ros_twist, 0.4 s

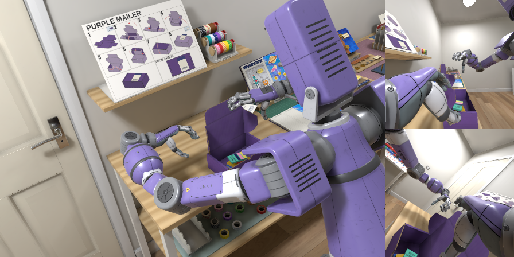R 469 -37 1036, 32 47 -83, 21 82 54, 96, tips 15 -37 107, 21 129 108, 4 130 108, -13 131 104. L 513 196 989, -42 -58 -69, -33 81 -48, 63, tips 15 -7 124, 21 -86 125, 4 -86 125, -13 -86 122. Base. Camera -370 639 1736, 73 -38 -56, -53 -84 -12

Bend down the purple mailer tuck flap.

right_twist: {linear: {x: 0.069, y: 0.089, z: 0.011}, angular: {x: 0.47, y: 0.16, z: -0.46}}
right_gripper: {position: 0.096}
right_thumb: {thumb_x: 0.000, thumb_y: 0.000, thumb_z: 0.000}
right_index: {index_x: 0.000, index_y: 0.000, index_z: 0.000}
right_middle: {middle_x: 0.000, middle_y: 0.000, middle_z: 0.000}
right_ring: {ring_x: 0.000, ring_y: 0.000, ring_z: 0.000}
left_twist: {linear: {x: 0.096, y: -0.062, z: -0.059}, angular: {x: -0.39, y: 0.79, z: 0.32}}
left_gripper: {position: 0.064}
left_thumb: {thumb_x: 0.000, thumb_y: 0.000, thumb_z: 0.000}
left_index: {index_x: 0.000, index_y: 0.000, index_z: 0.000}
left_middle: {middle_x: 0.000, middle_y: 0.000, middle_z: 0.000}
left_ring: {ring_x: 0.000, ring_y: 0.000, ring_z: 0.000}
cmd_vel: {linear: {x: 0.000, y: 0.000}, angular: {z: 0.000}}
